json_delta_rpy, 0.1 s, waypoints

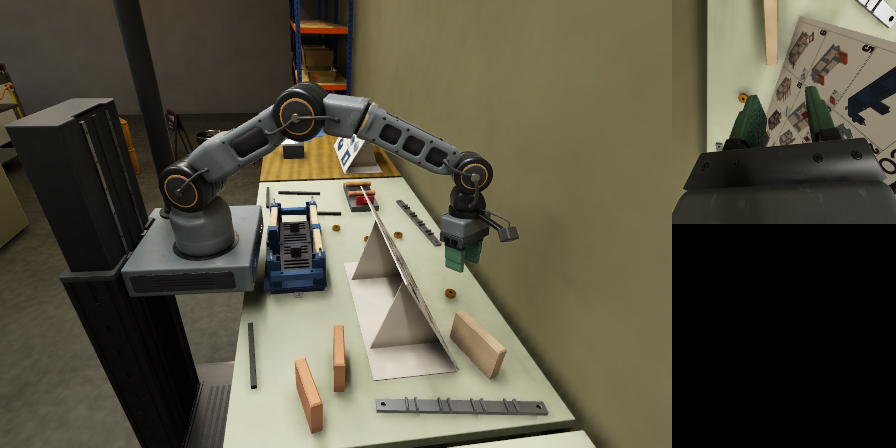R 635 -196 237, 6 -17 -98, -84 -54 4, 46. Base. Camera 307 -779 682, 9 86 -51, 100 -9 2

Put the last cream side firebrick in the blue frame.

{"arm": {"position": {"x": 28.5, "y": -27.0, "z": -55.5}, "rotation": {"roll": -0.4, "pitch": -2.3, "yaw": -9.5}}}
